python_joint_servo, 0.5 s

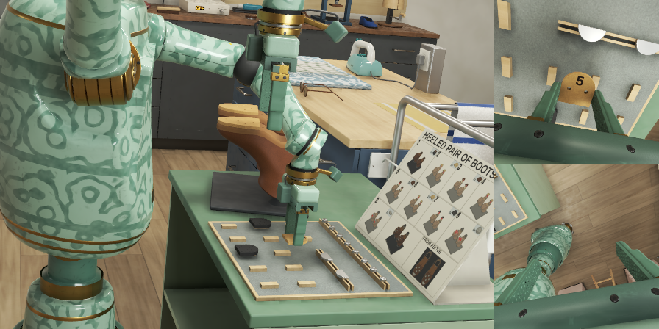R joints 13 130 10 122 164 -100 61, 319 -352 432, 0 0 -100, 0 -100 0, 110. L joints 86 19 -107 90 104 -83 108, 456 69 75, 0 1 -100, 18 -98 -1, 46. Torso joints 369. Base. Camera 160 -1557 702, 11 95 -28, 99 -8 10
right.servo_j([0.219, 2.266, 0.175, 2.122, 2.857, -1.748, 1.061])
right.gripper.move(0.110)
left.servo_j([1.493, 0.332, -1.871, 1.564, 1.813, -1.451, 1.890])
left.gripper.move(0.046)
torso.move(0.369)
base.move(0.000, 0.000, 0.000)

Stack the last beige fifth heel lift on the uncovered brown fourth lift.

left.servo_j([1.650, 0.627, -1.836, 1.752, 1.967, -1.567, 1.721])
left.gripper.move(0.036)
